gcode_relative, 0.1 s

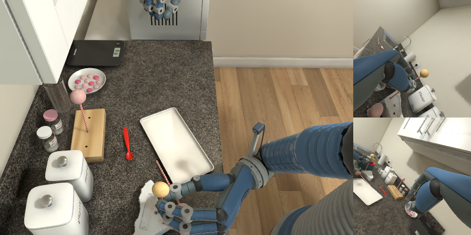R 817 -509 272, 35 36 -86, 61 61 50, 26, tips 26 49 198, 37 101 200, 7 101 199, -22 101 194. L 782 127 167, 100 0 -6, 0 -100 -9, 1, tips 27 -62 199, 37 -89 200, 8 -87 199, -22 -84 194. Camera 756 445 862, 1 -64 -77, -100 -1 0

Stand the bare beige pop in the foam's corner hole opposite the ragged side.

T1 G91 G1 X0.0 Y0.0 Z0.0 A0.0 B0.0 C0.0 S25.6
T2 G91 G1 X0.0 Y0.0 Z-2.0 A0.0 B0.0 C0.0 S0.1
